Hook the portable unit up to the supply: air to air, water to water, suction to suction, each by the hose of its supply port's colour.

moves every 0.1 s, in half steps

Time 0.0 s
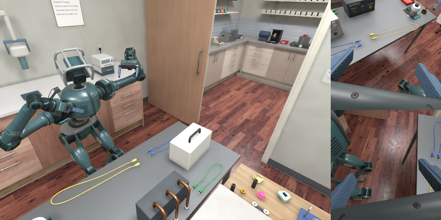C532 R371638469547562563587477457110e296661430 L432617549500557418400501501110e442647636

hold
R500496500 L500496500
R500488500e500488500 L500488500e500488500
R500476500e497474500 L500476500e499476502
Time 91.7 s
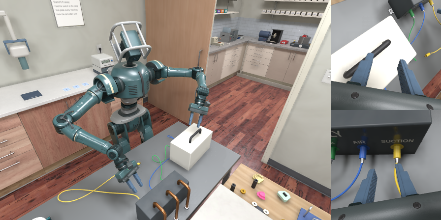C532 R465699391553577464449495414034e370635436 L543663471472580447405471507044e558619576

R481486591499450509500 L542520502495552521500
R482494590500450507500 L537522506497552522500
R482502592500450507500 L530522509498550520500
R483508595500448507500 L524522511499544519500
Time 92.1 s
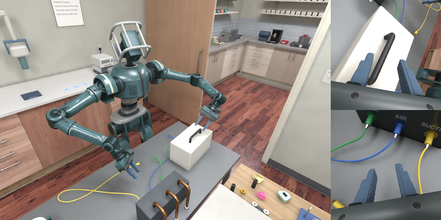C532 R461697410557580483484491402034e362630439 L551667472442572462420457542044e555628563

R483518595501448506500 L518518510500532514500
R480524593503448507500 L510512507500520507500
R476532591504448508500 L505504503501510503500
R474538584507448507500 L503502502
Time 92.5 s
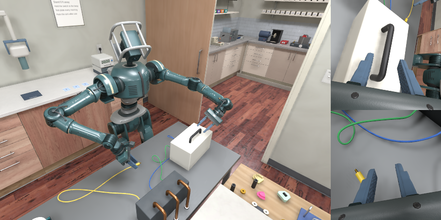C532 R457702430555583506522493403034e359629441 L553670474431567473432452555044e550629552

R474540572507452507500
R477538557505458506500
R483530542504468505500
R486520527504480505500
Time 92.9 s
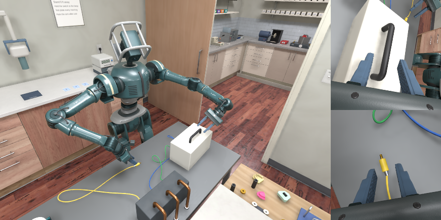C532 R453710443546585525550499414034e361632440 L553670474431567473432452555044e550629551

R492510512502490504500
R498504503
hold
hold
R506506499500498500500
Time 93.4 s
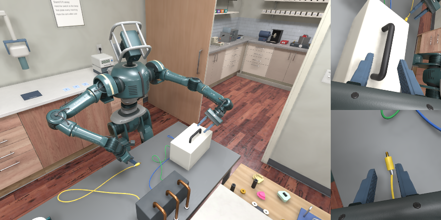C532 R452711444543586528554500416034e361632440 L553670474431567473431452555044e550629551

R512514501
R515522503500496500500 L500500500
R515528503498496499500
R515530503e521512490
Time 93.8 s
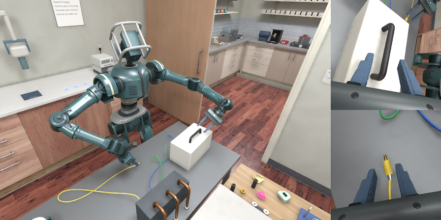C532 R455716445543586529556500417034e365636438 L554670474431567473431452555044e550629552

R511528502500498500500
R507520500
R502516504
hold
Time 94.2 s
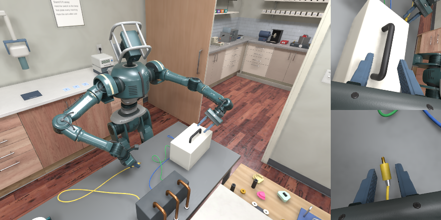C532 R456720445543585530557500418034e368638437 L553670474431567473431452555044e550629552

hold
hold
R500500500500500500466
hold
hold
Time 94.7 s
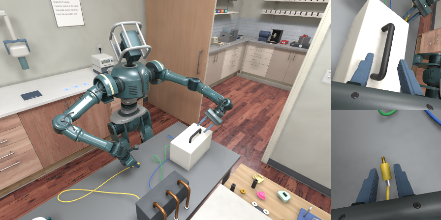C532 R456721445543586530557500418024e368638437 L553670474431567473431452555044e550629552

hold
hold
hold
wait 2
R498492499 L499504502
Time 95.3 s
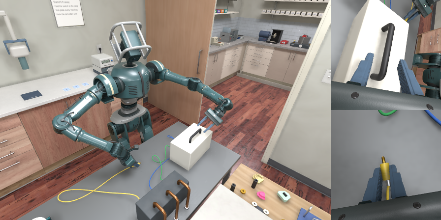C532 R456721445542586530557500418015e368638437 L553670474431567473431452555044e550629552

R498482499499500502500 L495508504
R501468498 L490516508
R503458502 L488522511
R512448511498504503500 L486526513
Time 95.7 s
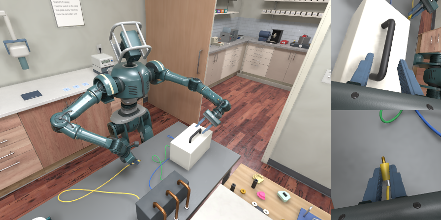C532 R456713446542586529557500418015e366635437 L551674476431567473431452555044e551631555

R524444519496506509500 L488526511500502500500
R541448533496510517500 L492518509
R557452547495514521500 L494512505498500499460
R567458558494518523500 L498506503500500500460
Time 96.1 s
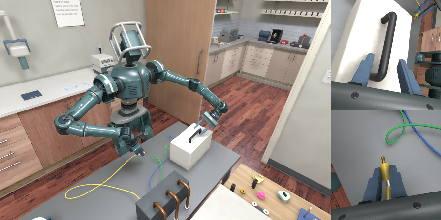C532 R466702454533592522549503413015e373636434 L549677477431567473432452555037e552634558

R569464562493518524500 L502502501500500500460
R567470561494518523500 L499500497500500500467
R566474560496516519500e621510487 L500502500
R566478563497516518500
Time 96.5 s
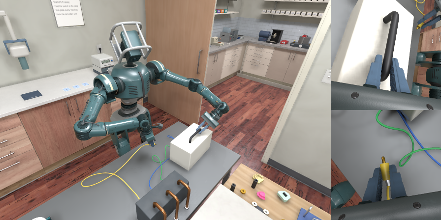C532 R481696466521597516537507407015e397640430 L550678477431568473432453556015e552634558

R568482567497518515500
R572488569498520513500 L494500501
R572492572500520510500
R574498573501522506500 L496502502
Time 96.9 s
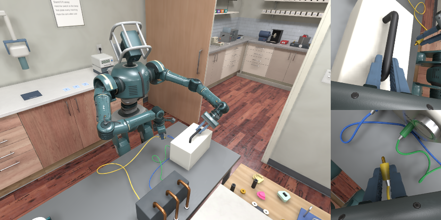C532 R497694481513598513523510403015e424642433 L550678477431568473432453556015e552634558

R575502571499524502500 L496504502
R573508567498528496500 L496508502
R569516562498532492500 L495512504
R567524558499538484500 L495516504
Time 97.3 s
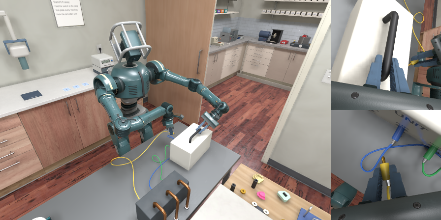C532 R512697495519598508501508400015e442645443 L550678477431567473432453556015e552634558

R567530554495542479500 L495518504
R562532548492546477500
R554534538488550475500 L495520504
R546534525487550474500
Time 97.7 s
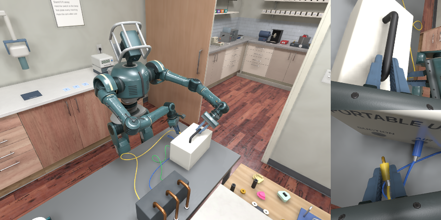C532 R525704504535593491468503405015e453651454 L550678477431567473432453556015e552634558

R537532516484548474500
R528526509484542477500
R520520506485536483500
R513514502491526489500e522502532
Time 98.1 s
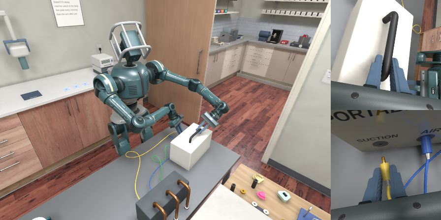C532 R530709507542585470442500419015e458657465 L550678477431567473432453556015e552634558

R507508500493518493500e518492520
R504504498e510492510
hold
hold
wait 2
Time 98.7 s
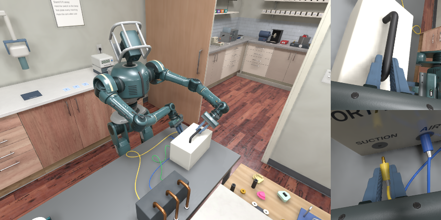C532 R531710506543584465437500422015e461656468 L550678477431567473432453556015e552634558

R507502497502502501500
R513504492502504504500
R516504491502504504500
R516502491503502502500
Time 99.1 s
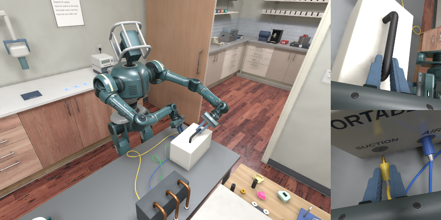C532 R533711505540585465436499423015e461656469 L550678477431567473432453556015e552634558

R515500493
R514500490502502501500
R512500489
R515500486498500499500 L494522505
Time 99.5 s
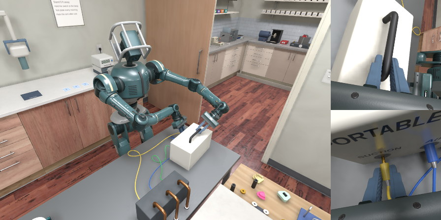C532 R536710503539586466435500424015e462655469 L550678477431567473432453556015e552634558

R516500484497500498500 L494524505
R519500479495502497500 L493526507
R523500474496504495500 L490528508
R523500470495504494500 L489532509
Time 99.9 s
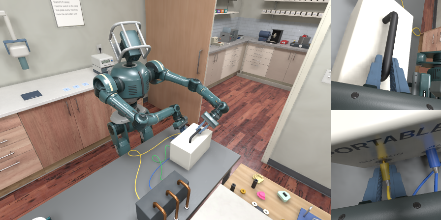C532 R537711502539586466435500424015e462655470 L550678477431567472432454556015e552634558

R529498464493504493500
R534498458491504492500 L488534511
hold
R529498462
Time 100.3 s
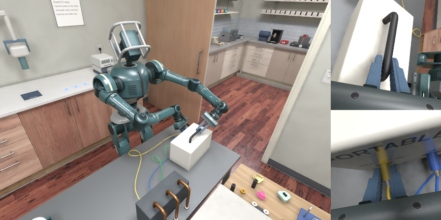C532 R538711501539585466435500424015e463654470 L550678477432567471431455557015e552634558

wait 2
R520500475496502495500 L492524509504500501500
R509502487500502500500 L495514504500500500500
R503502495500502500500 L498506503
R500502500500502500511 L499502502500500500510
